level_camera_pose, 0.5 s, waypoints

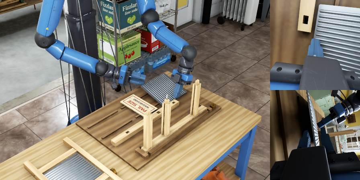R 30 982 1538, 96 23 -14, 20 -96 -20, 29. L 198 1017 1449, -25 94 -24, -69 0 72, 0. Base. Camera 1055, -1 56 83, 100 1 0
R507746634596523486520404480029 L549754612475594476431500572000 B500500500

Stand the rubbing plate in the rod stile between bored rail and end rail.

R518749633596523486520404479029 L549755612475594476430499571000 B500501500
